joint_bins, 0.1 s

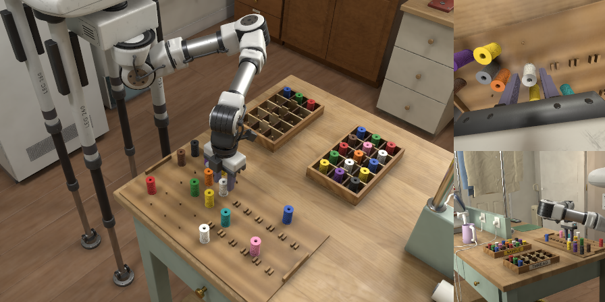R joints -55 106 90 121 76 82 24, 650 -46 955, 0 0 -100, 100 2 0, 38. Torso joints 641. Base. Camera 1236 -663 1874, -50 53 -69, 73 69 1

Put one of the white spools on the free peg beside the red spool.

128 128 128 128 128 128 128 0 128 128 128 128
